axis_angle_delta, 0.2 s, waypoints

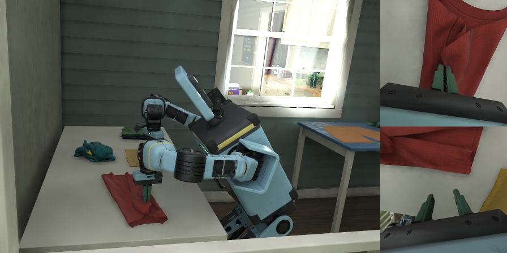R 401 -130 942, 0 1 -100, 42 -91 -1, 43. L 460 124 840, 1 1 -100, 99 14 1, 4. Base. Camera 665 1451 1514, -26 -93 -26, -97 25 8

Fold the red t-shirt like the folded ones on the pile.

right position: 0.0 0.0 0.0
left position: 0.9 0.2 1.5; gripper: 0.5
base: 0.0 0.0 0.0
